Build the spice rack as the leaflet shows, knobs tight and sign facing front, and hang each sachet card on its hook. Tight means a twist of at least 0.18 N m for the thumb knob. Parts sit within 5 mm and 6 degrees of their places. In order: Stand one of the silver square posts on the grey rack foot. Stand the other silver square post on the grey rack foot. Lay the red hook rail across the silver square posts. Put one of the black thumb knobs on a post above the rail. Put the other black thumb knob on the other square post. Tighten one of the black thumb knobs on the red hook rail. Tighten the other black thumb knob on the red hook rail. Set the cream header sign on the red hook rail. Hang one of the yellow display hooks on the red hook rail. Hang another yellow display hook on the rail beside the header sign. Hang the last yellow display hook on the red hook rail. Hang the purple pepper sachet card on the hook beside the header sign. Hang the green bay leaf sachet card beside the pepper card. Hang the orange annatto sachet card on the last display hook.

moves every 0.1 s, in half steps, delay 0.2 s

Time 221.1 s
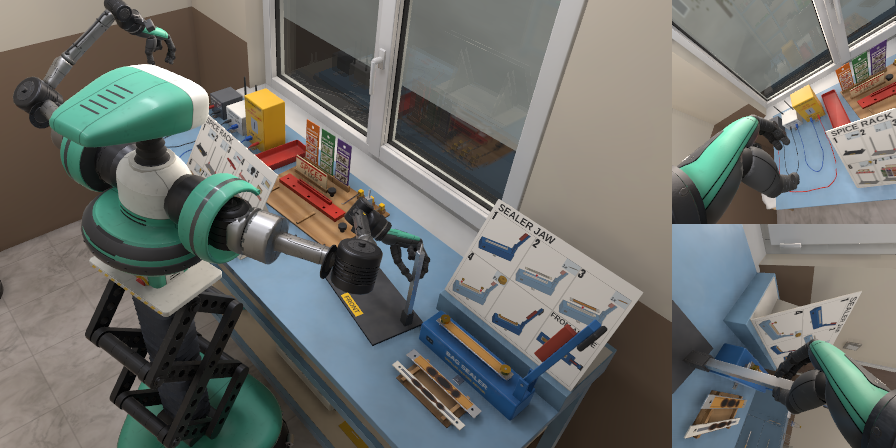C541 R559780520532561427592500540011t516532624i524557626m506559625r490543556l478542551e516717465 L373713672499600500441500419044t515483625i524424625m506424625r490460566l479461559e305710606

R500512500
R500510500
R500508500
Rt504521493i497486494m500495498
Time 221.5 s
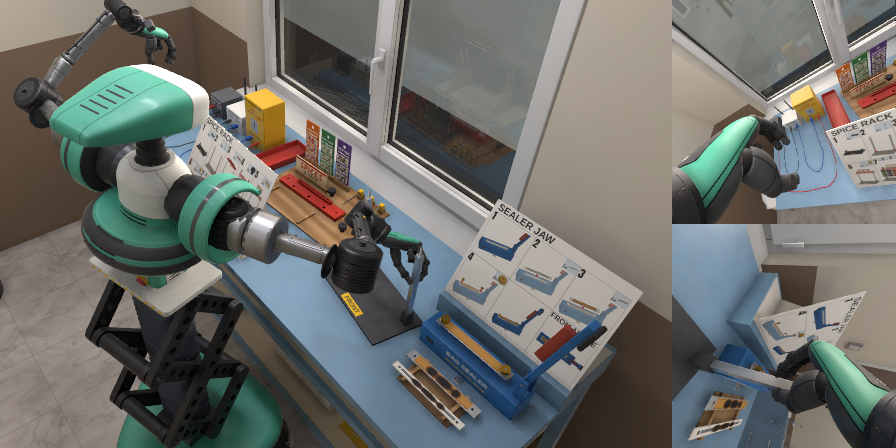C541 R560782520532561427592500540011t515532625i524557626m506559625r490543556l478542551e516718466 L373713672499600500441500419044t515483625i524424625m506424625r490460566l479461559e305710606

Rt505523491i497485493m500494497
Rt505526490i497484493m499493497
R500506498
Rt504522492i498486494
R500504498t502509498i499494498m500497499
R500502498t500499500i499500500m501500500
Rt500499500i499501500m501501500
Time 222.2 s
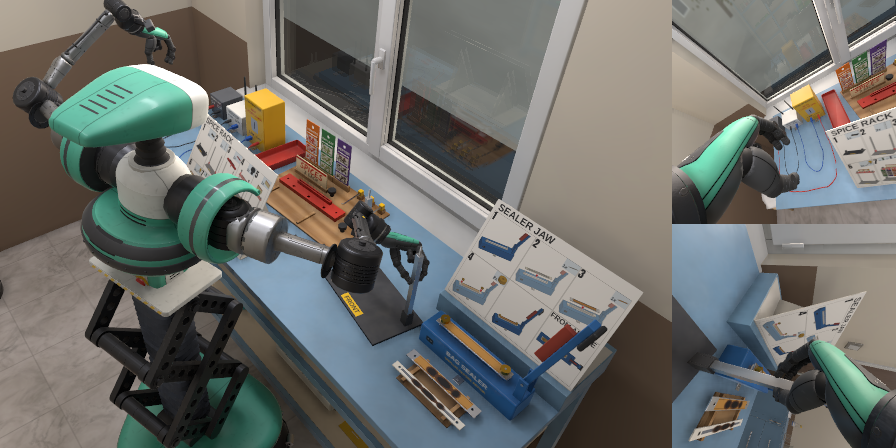C541 R559782520532561427592499540011t514532624i524557626m505559625r490543556l478542551e516718466 L372713672499600500441500419044t515483625i524424625m506424625r490460566l479461559e305710606

R500500498t501499500i500502500m501502500
R500494502t501499500i500503500m500503500
R496488506t501496500i500505500m500505500
R493478518t500491499i500512499m500510500r500500503l500499501
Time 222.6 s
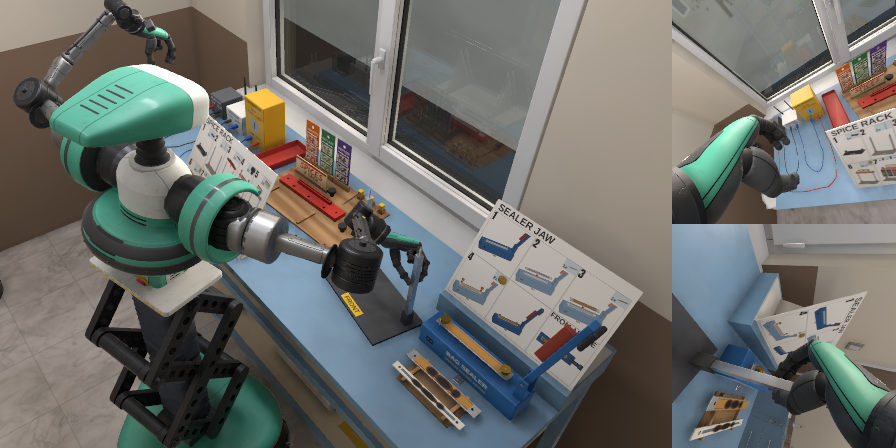C541 R559782520532561427592500540016t515529625i523559626m507561625r490543556l478542551e516718466 L373713672499600500441499419044t515483625i524424625m506424625r490460566l479461559e305710606

R487470529t500487499i500516499m500515500r500499504l501498505
R480458545504498502500t500484500i500519500m500518501r500498507l500498504
R471450559508496506500t500487500i500515500m500515500l501498506
R459440576512496507500r500500503
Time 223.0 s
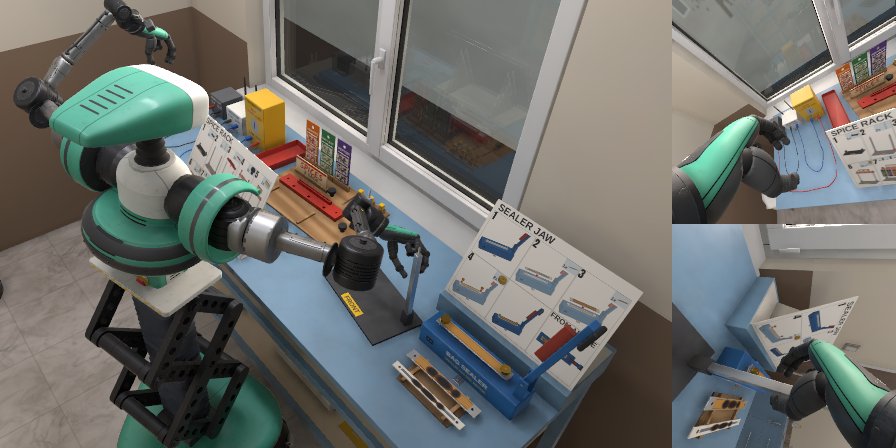C541 R557776525532562428591500540044t515517624i523575625m506576625r490542560l478540554e517717469 L373713672499600500441500419044t515483625i524424625m506424625r490460566l479461559e305710606

R450436586514496509500r500500502l501499504
R446434595519494511500r500500502e513480557
R446438599519494511500
R445444601521494511500
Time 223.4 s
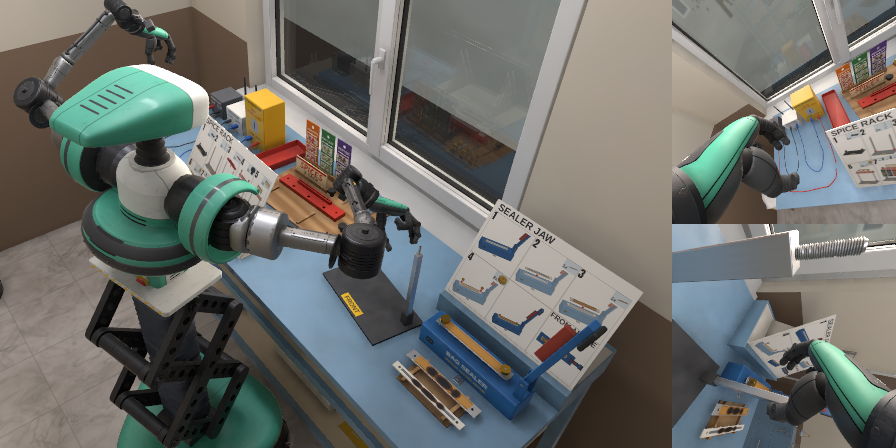C541 R548764542530571436590501544060t515509624i523584625m507585625r490541564l479539559e520715478 L373713672499600500441500419044t515483625i524424625m506424625r490460566l479461559e305710606

R443454603521494513500r500499501
R439470607521492513500
R437482611521492513500
R437492613521492513500e490496585
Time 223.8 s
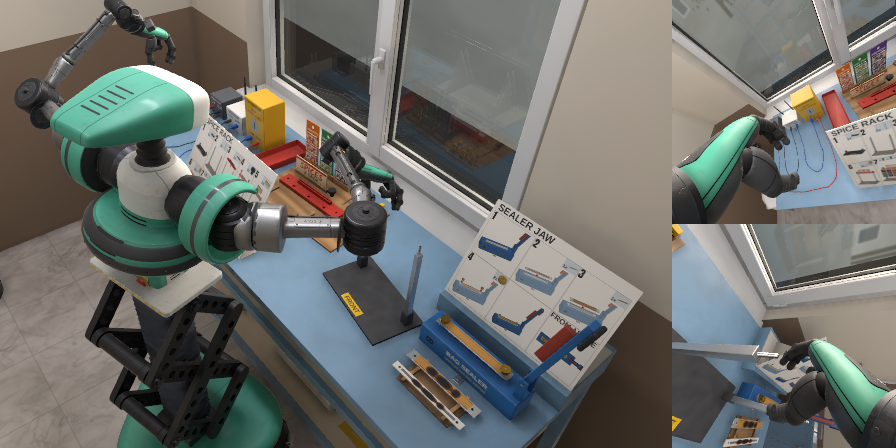C541 R536755564527581448588502548061t515509624i523584625m507585625r490540566l479539559e521712493 L373713672499600500441500419044t515483625i524424625m506424625r490460566l479461559e305710607

R437496613521492513500e484496587
R437496613521492511500e480498583
R437498613521492511500e476506581
R437496613521492513500e470504581
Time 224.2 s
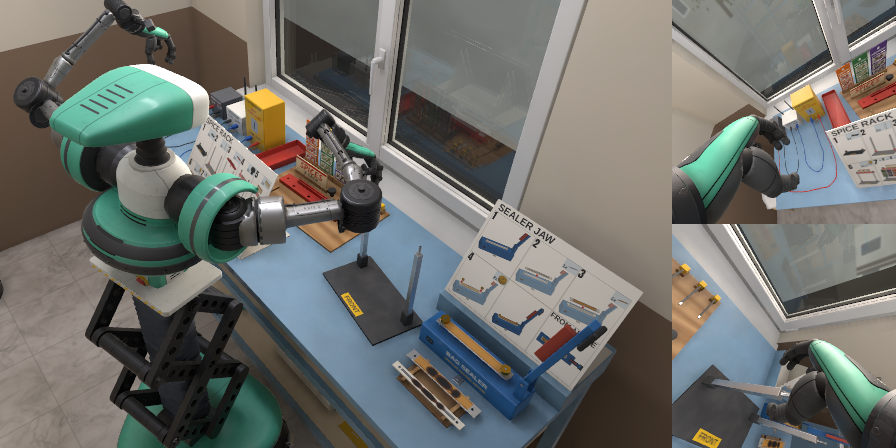C541 R522754588521590461585503553061t515509624i523584625m507585625r490540566l479539559e518712511 L373713672499600500441499419044t515483625i524424625m506424625r490460566l479461559e305710606

R437500613521492513500e466506578
R441510607523492511500e465510568
R444524599523492511500e465518560
R452548586523492511500e470530545
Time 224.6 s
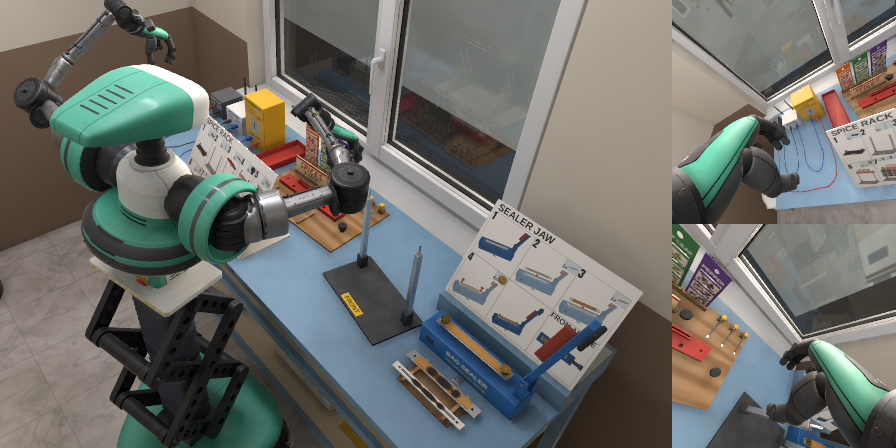C541 R509755611515596475581503558061t515509624i523584625m507585625r490540566l479539559e511713527 L373713672499600500441500419044t515483625i524424625m506424625r490460566l479461559e305710606

R459572576523492511500e476540533
R467594564523494511500e479552523
R471606557523494511500e481554515
R470610553523492511500
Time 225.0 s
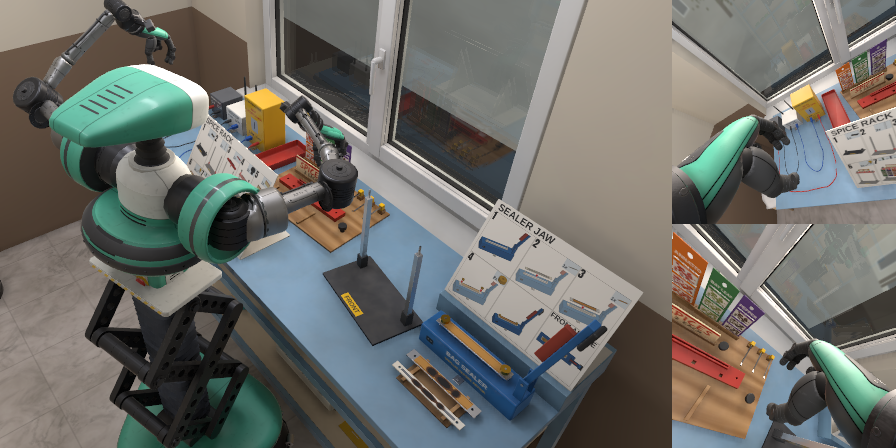C541 R499768628507599489578501562061t515509624i523584625m507585625r490540566l479539559e505721536 L373713672499600500441499419044t515483625i524424625m506424625r490460566l479461559e305710606

R470612553521492511500
R470612553521492511500
R472614553523494511500
R474606549520494509500e459550518
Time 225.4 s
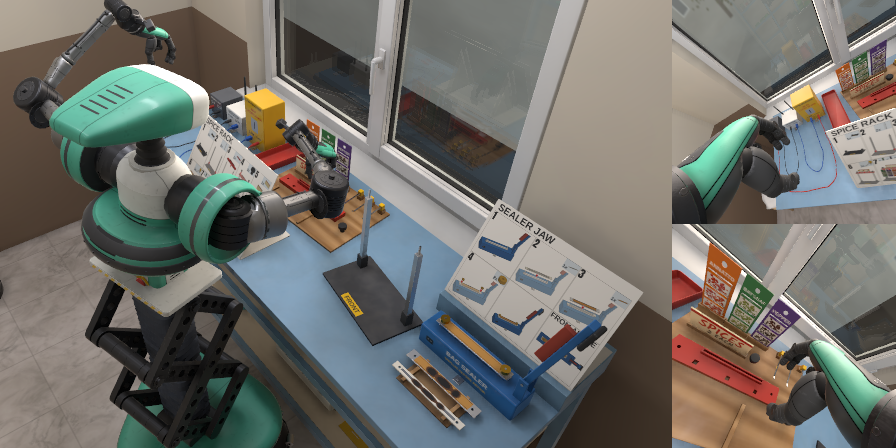C541 R492790640499600503575499566061t515509624i523584625m506585625r490540566l479539559e499732539 L373713672499600500441500419044t515483625i524424625m506424625r490460566l479461559e305710606

R476594543518494507500e457542518
R483568533514494505500e465532514
R489548521510496504500e474524507
R496524510506498502500
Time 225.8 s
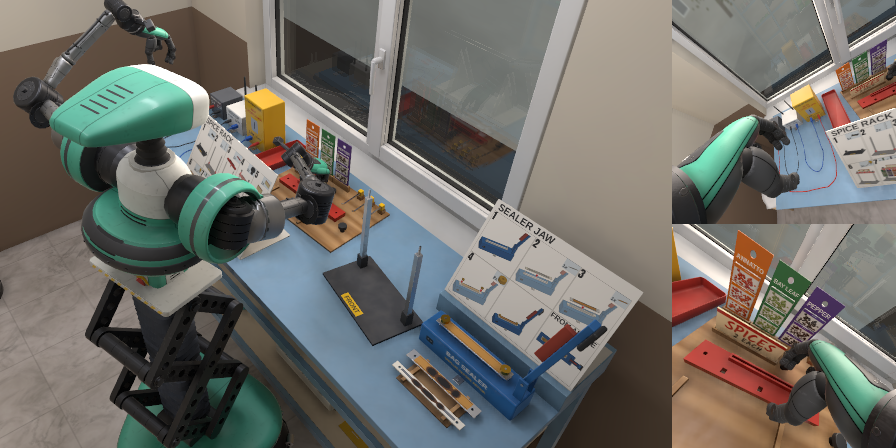C541 R487808650492599514572496569061t515509624i523584625m506585625r490540566l479539559e490741543 L373713672499600500441500419044t515483625i524424625m506424625r490460566l479461559e305710606

R500510502504500500500
R502502500
hold
hold
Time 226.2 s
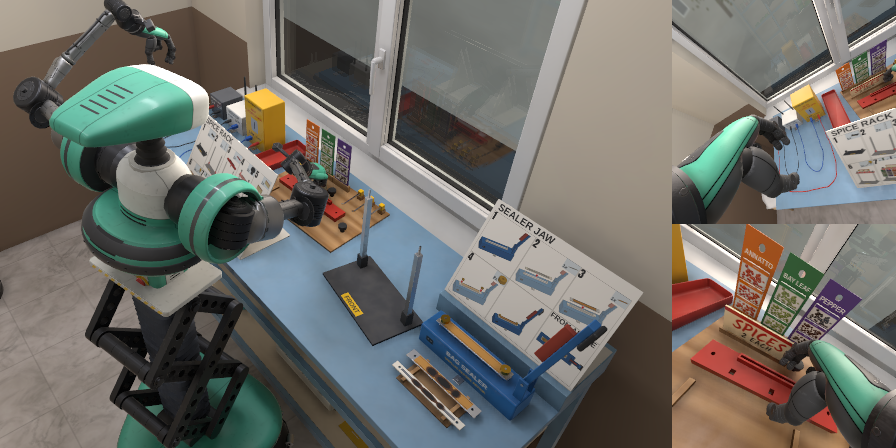C541 R486812651491598517572494569061t515509624i523584625m506585625r490540566l479539559e488743544 L373713672499600500441500419044t515483625i524424625m506424625r490460566l479461559e305710606

hold
R504516502t500505500i500495500m500496500
R508534506t500506500m500495500
R508544506i500495500
R506540506500498498500t500504500i500495500m500495500
